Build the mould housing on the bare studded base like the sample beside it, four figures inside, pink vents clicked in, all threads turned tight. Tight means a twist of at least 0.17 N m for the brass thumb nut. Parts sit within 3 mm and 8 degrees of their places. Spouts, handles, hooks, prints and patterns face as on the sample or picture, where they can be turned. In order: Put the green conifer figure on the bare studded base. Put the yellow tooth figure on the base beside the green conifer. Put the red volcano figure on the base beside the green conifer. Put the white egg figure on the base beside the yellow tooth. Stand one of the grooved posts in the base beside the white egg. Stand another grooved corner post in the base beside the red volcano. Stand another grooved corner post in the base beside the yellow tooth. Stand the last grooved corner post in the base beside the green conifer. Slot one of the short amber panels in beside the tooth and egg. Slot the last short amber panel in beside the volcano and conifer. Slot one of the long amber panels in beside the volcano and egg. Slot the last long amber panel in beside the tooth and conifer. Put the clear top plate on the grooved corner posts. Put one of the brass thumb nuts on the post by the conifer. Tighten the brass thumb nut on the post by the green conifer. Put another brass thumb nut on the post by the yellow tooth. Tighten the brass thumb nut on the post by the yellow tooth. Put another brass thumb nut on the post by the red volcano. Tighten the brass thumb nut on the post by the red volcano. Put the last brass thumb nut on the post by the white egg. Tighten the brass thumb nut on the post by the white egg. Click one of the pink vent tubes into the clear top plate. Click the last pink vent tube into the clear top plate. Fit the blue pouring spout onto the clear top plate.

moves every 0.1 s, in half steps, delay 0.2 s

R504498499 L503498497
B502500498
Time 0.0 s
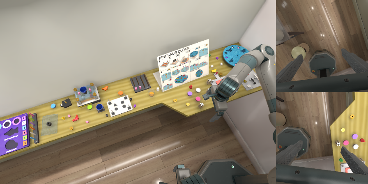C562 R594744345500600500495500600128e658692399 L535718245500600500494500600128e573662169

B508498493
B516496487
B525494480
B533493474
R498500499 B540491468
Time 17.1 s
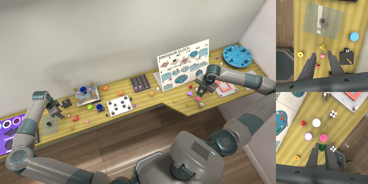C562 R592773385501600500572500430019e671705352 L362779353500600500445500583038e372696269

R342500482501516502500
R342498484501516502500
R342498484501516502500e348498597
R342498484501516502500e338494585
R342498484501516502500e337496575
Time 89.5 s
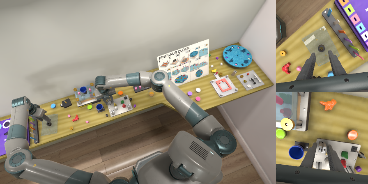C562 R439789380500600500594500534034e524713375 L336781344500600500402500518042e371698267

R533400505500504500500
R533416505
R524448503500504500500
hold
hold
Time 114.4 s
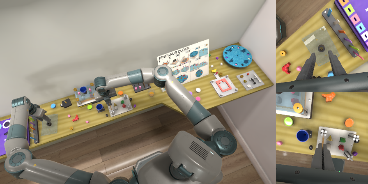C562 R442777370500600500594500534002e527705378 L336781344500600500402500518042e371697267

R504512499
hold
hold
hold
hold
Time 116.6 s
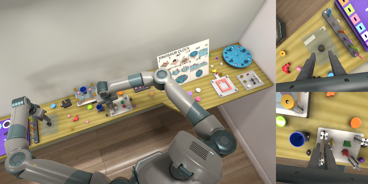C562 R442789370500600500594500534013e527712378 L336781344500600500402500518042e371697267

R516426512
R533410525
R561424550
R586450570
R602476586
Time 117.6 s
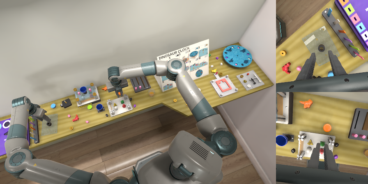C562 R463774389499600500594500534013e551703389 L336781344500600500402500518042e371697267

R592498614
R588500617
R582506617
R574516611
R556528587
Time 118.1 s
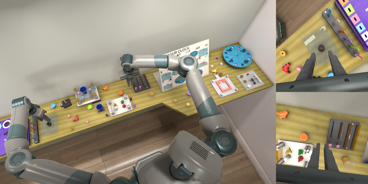C562 R480774411500600500594500534013e565704393 L336781344500600500402500518042e371698267

R539538557
R521532529
hold
hold
hold
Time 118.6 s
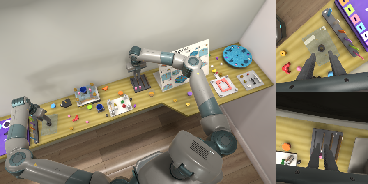C562 R489779424500600500594500534013e569707394 L336781344500600500402500518042e371698267

R504500499
hold
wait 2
R501512498500500500504
R499526498
R500540500
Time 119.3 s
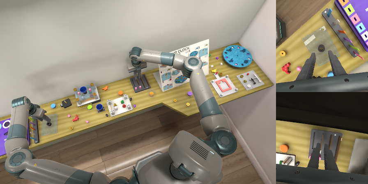C562 R489780425500600500594500534013e569707394 L336781344500600500402500518042e371698267

R502546499
R502542499
R502534499
hold
hold
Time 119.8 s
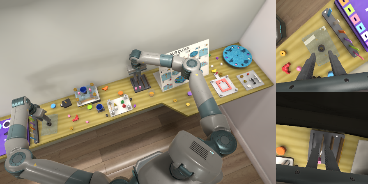C562 R489788425500600500594500534017e568712393 L336781344500600500402500518042e371698267

hold
R504500499
hold
hold
hold
R501498498500500500483
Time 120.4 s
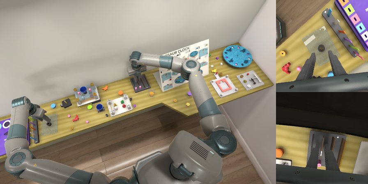C562 R489790425500600500594500534017e568713393 L336781344500600500402500518042e371698267

hold
hold
hold
R502496499
R502490499
R504476499
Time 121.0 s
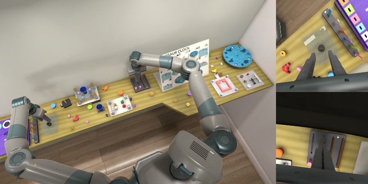C562 R489790425500600500594500534002e568713393 L336781344500600500402500518042e371698267

R503456497
R501428491
R500406481
R493396458
R488402428
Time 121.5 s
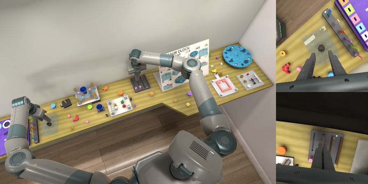C562 R489781424500600500594500534002e569708394 L336781344500600500402500518042e371698267

R480428400
R475458378e489472497
R468480368
R464492363
R454496364
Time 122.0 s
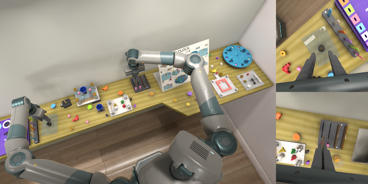C562 R484768407500600501594500534002e569700394 L336781344500600500402500518042e371698267

R447500370
R442514388
R444528415
R460542445
R477546472
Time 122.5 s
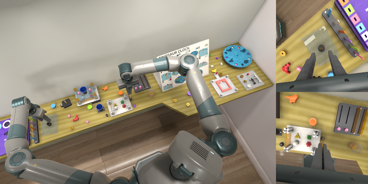C562 R474770384500600501594499534002e559700392 L336781344500600500402500518042e371698267

R492536488
hold
hold
hold
hold
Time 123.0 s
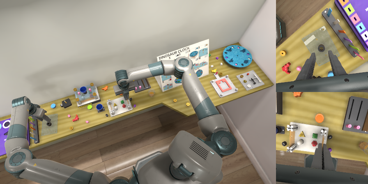C562 R471776380500600500594500534002e555704391 L336781344500600500402500518042e371697267

R502500499500502500500
R502502499
R504506499
R504508499
R503512497
R502512499
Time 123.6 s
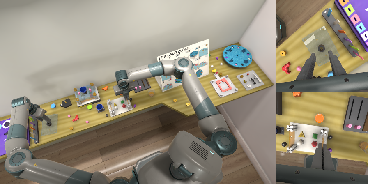C562 R471777380500600500594500533002e555705391 L336781344500600500402500518042e371697267

hold
R502504499
hold
hold
hold
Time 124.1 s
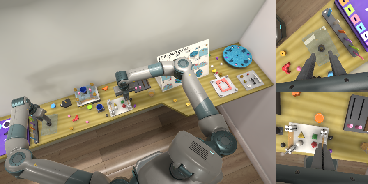C562 R471779380500600500594500533002e555706391 L336781344500600500402500518042e371697267

R504516499
R504534499
R504548499
R502550499
R501540498
R501528498
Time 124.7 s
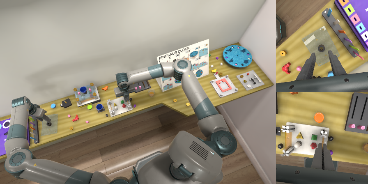C562 R471784380500600500594500533002e555708391 L336781344500600500402500518042e371697267

R502514499501500502500
hold
hold
hold
R504498499500500500515
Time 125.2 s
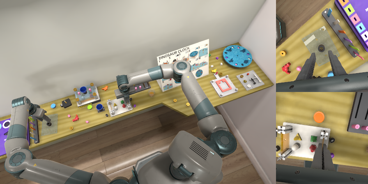C562 R471789380500600500594500533002e555712390 L336781344500600500402500518042e371697267

hold
R504496499
R503492497
R501476498
R504458501
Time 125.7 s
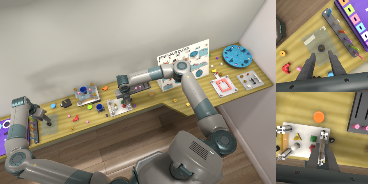C562 R471788380500600500594500533017e555712391 L336781344500600500402500518042e371698267

R520438511
R539430526
R562444552
R579466578
R584484602
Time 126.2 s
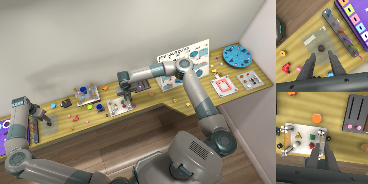C562 R475779383500600500594500533017e560706392 L336781344500600500402500518042e371697267

R581494613
R574498619
R571498622
R567500624
R562502619500498500500
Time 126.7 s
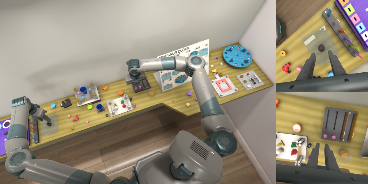C562 R488777402500600500594500533017e572705394 L336781344500600500402500518042e371698267

R551512597
R536520570
R523518541502500499500
hold
hold
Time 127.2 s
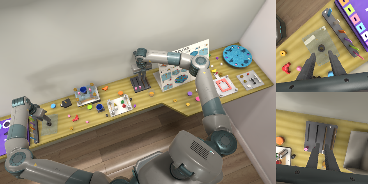C562 R498780422500600499594501534017e579707395 L336781344500600500402500518042e371698267

R502500501
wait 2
R502512499
R502526499
R502540499
R502546499
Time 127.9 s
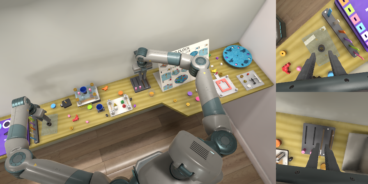C562 R499781423500600500594500533017e579708395 L336781344500600500402500518042e371698267

R502544499e489518499
R502534499e493512498
R502520499e491510499
R502508499
hold
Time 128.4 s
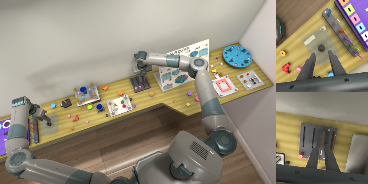C562 R498789423500600500594500534017e579711395 L336781344500600500402500518042e371698267

hold
hold
hold
R501498498500500500483
hold
hold
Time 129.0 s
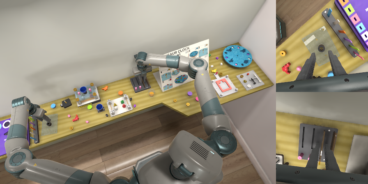C562 R498790423500600500594500533017e578712395 L336781344500600500402500518042e371698267

hold
R502496499
R502490499
R504474499
R503454497
R499424490500506500500
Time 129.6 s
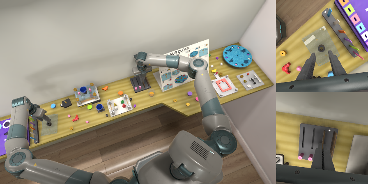C562 R498790423500600500594500533002e578712395 L336781344500600500402500518042e371697267

R494400479500514500500
R484398461500528500500
R476412443500538500500
R471438432500546500500
R467460428500550500500
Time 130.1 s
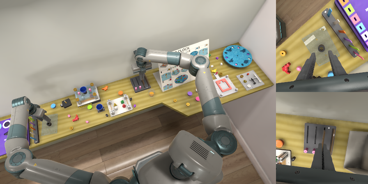C562 R497775420500600500597500525002e578703395 L336781344500600500402500518042e371697267

R467478426500552500500
R466488425500552500500
R466494425500552500500
R467496426498552501500
R465498427498552501500
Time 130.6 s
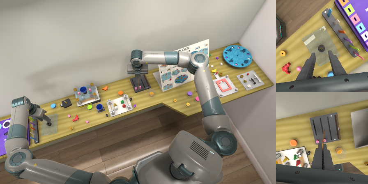C562 R490768407500600501600500493002e574700394 L336781344500600500402500518042e371698267

R465498427499554502500
R463498428501554502500e456492493
R463498428500552500500
R461498428500552500500
R461500428498552501500
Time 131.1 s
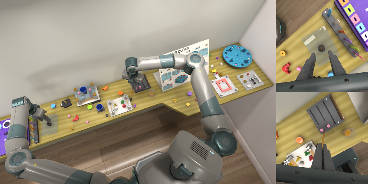C562 R482768393500600500591500459002e567698393 L336781344500600500402500518042e371698267

R459498429498552501500
R458498431499552502500
R456498432501552502500
R454498433501552502500
R451498436500552500500
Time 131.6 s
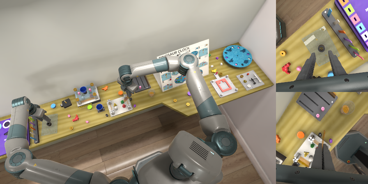C562 R475768381500600500574500433002e560698392 L336781344500600500402500518042e371698267

R448500439500552500500
R446510446500550500500
R450524455500544500500
R463538468501532502500
R480546481
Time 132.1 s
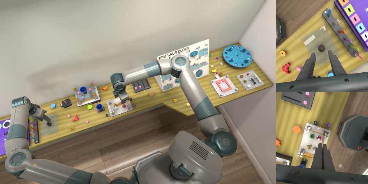C562 R464769368500600500544500410002e546698387 L336781344500600500402500518042e371698267

R493538490
hold
hold
hold
hold
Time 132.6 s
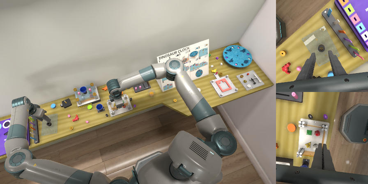C562 R460776365499600500534500406002e543702386 L336781344500600500402500518042e371698267

R502500499
R504504499
R504506499499500498500
R504508499
R502510499
R502512499
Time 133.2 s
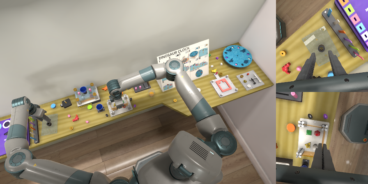C562 R460777365500600500534500406002e542702386 L336781344500600500402500518042e371698267

hold
hold
hold
hold
R504516499
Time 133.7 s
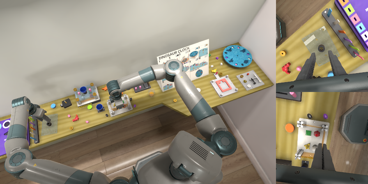C562 R460779365500600500534500406002e542703386 L336781344500600500402500518042e371698267

R504534499
R504548499
R502550499
R502540499
R501528498501500502500
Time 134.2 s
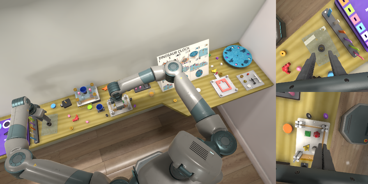C562 R460785365501600500534500406002e542707386 L336781344500600500402500518042e371698267

hold
R503508497
R504502499
hold
hold
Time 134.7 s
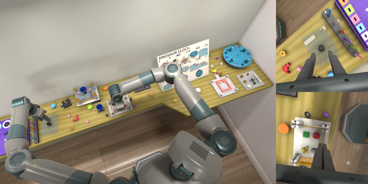C562 R460789365500600500534500406002e542709386 L336781344500600500402500518042e371698267

R504498499500500500515
hold
R502496499
R502492499
R502474499
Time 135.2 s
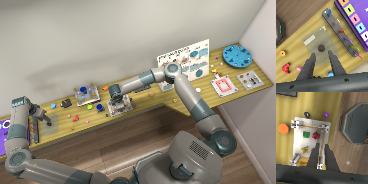C562 R460789365500600500534500406017e542709386 L336781344500600500402500518042e371698267

R505452503500498500500
R515432516500486500500
R530420535500474500500
R543432552500462500500
R552450561500454500500
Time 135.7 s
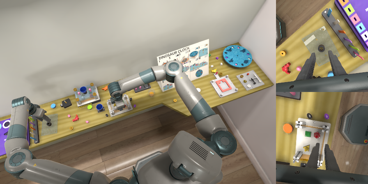C562 R461780367500600500539500408017e544704387 L336781344500600500402500518042e371698267

R554470567500450500500
R557484568500448500500
R557492568499448498500
R557496570500448500500
R557496570500448500500
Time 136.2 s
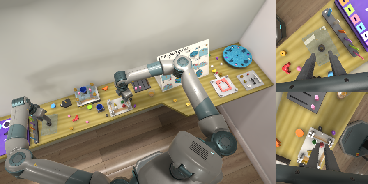C562 R470774378499600500563500423017e554701390 L336781344500600500402500518042e371698267

R557498570500448500500
R557498570500448500500
R557498570500448500500
R557498570500446500500
R557498570502446499500
